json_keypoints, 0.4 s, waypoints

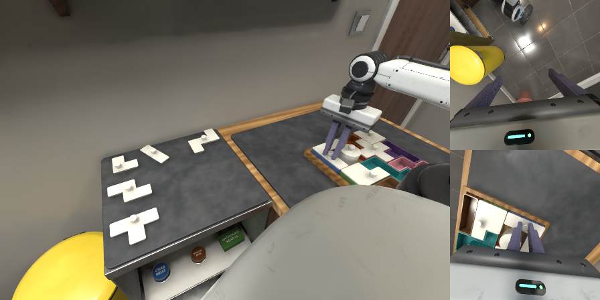R 209 -637 64, 0 0 -100, 99 -11 0, 16. L 322 417 127, 0 0 -100, -68 73 0, 128. Base. Head -48 40. Camera 127 -63 477, 52 -57 -64, -74 -67 0
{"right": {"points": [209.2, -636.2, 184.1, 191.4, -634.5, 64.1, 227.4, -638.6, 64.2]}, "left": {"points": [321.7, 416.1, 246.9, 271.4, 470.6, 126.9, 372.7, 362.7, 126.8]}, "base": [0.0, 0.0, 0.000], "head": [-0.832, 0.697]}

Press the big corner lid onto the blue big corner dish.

{"right": {"points": [209.5, -636.2, 182.0, 184.1, -633.4, 62.0, 235.0, -639.6, 62.1]}, "left": {"points": [321.9, 416.7, 246.5, 271.7, 470.4, 126.2, 372.9, 362.5, 126.8]}, "head": [-0.829, 0.697]}
